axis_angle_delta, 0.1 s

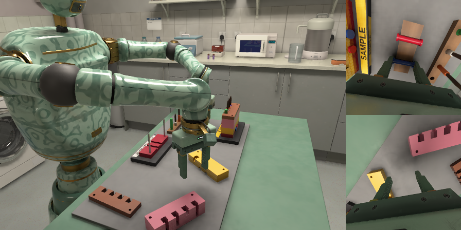R 610 -143 75, 0 -1 -100, -57 -82 1, 62. L 508 250 30, 0 0 -100, -100 0 0, 53. Base. Camera 781 -664 468, -37 84 -39, 92 39 -3

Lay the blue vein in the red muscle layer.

right position: 0.0 0.0 0.0
left position: -0.1 -0.2 1.5; rotation: 0.11 -0.89 0.44 0.1; gripper: 4.7
